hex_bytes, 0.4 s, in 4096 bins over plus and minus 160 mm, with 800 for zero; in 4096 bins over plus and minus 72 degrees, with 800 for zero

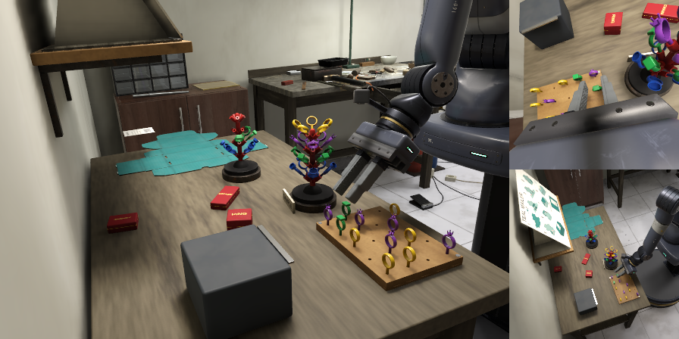R 142 282 600, -65 72 -26, -37 0 93, 27. Base. Camera 1151, -2 36 93, 100 6 0

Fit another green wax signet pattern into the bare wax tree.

7A67F2850800800800C0E800800800
